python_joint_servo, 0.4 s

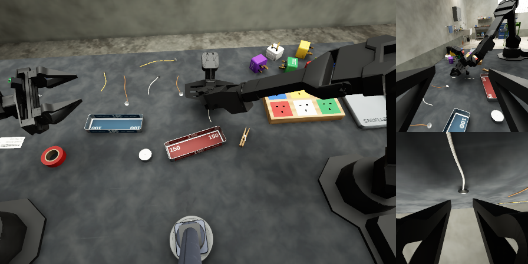R joints 56 34 96 -74 46 115, 476 -112 852, 80 -5 -59, 9 100 3, 27. L joints 14 -16 143 104 65 42, 316 219 1055, 24 -97 -8, -96 -22 -15, 66. Camera -61 -15 1421, 52 -6 -85, -14 -99 -1
right.servo_j([0.971, 0.590, 1.674, -1.298, 0.804, 2.008])
right.gripper.move(0.027)
left.servo_j([0.253, -0.278, 2.497, 1.818, 1.132, 0.733])
left.gripper.move(0.066)

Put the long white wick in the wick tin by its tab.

right.servo_j([0.961, 0.613, 1.654, -1.298, 0.804, 2.010])
